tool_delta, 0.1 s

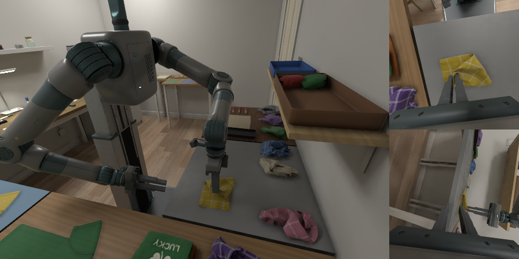R -174 603 625, 96 26 -2, 26 -96 -1, 30. L 54 554 549, 0 100 -1, 27 0 96, 8. Camera 1377, -2 46 89, 100 5 0

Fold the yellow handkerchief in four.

L500521479500501500497
